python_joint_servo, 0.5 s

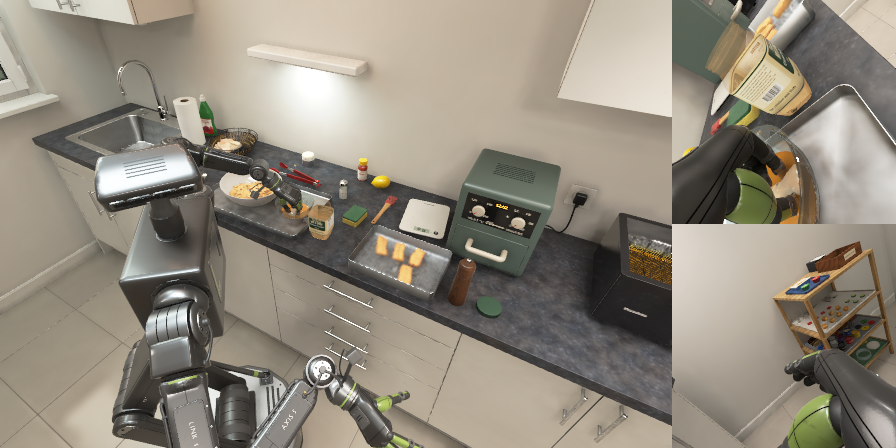R joints 10 60 -19 128 -7 -90 152, 487 -419 110, 90 -4 -43, -4 -100 0, 96, tips 15 -12 123, 21 106 124, 4 106 126, -13 107 121, -27 101 104. L joints 79 111 -96 122 87 -35 -23, 333 455 31, 12 17 -98, -87 49 -2, 6, tips 14 -32 125, 15 -62 126, 6 -43 73, -10 -41 65, -21 -39 58. Torso joints 439. Base. Camera 255 -701 911, 16 76 -63, 98 -21 1
right.servo_j([0.169, 1.055, -0.339, 2.241, -0.130, -1.566, 2.646])
right.gripper.move(0.096)
right.move_thumb(0.015, -0.012, 0.123)
right.move_index(0.021, 0.106, 0.124)
right.move_middle(0.004, 0.106, 0.126)
right.move_ring(-0.013, 0.107, 0.121)
right.move_little(-0.027, 0.101, 0.104)
left.servo_j([1.377, 1.938, -1.668, 2.135, 1.517, -0.606, -0.393])
left.gripper.move(0.006)
left.move_thumb(0.014, -0.032, 0.125)
left.move_index(0.015, -0.062, 0.126)
left.move_middle(0.006, -0.043, 0.073)
left.move_ring(-0.010, -0.041, 0.065)
left.move_little(-0.021, -0.039, 0.058)
torso.move(0.439)
base.move(0.000, 0.000, 0.000)

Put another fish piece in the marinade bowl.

right.move_thumb(0.015, -0.013, 0.123)
right.move_middle(0.004, 0.106, 0.125)
right.move_ring(-0.013, 0.106, 0.122)
right.move_little(-0.028, 0.104, 0.102)
left.servo_j([1.375, 1.933, -1.662, 2.133, 1.519, -0.619, -0.391])
left.gripper.move(0.021)
left.move_thumb(0.015, -0.019, 0.125)
left.move_index(0.015, -0.074, 0.126)
left.move_middle(0.006, -0.044, 0.074)
left.move_little(-0.021, -0.039, 0.059)
